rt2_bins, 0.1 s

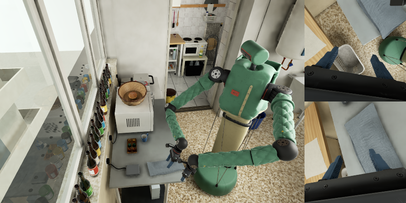R 798 -233 103, 48 -21 -85, -74 -62 -26, 70. L 821 -63 143, -1 -18 -98, -100 -1 1, 85. Camera 1555 210 1379, -62 -50 -61, -64 77 1

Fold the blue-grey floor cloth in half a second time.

0 112 138 127 136 118 105 70 140 136 134 123 129 129 28
